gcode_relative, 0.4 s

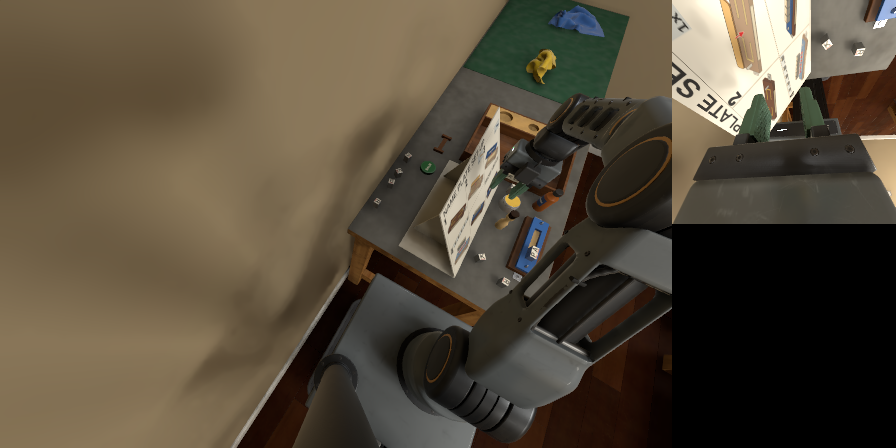R 505 27 263, -19 9 -98, -6 -100 -8, 38. Base. Head 31 65. Camera -8 198 791, 36 22 -90, 52 -86 0

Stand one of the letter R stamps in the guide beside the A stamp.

G91 G1 X-17.6 Y92.7 Z39.5 A3.0 B-1.5 C-0.9 S38.1
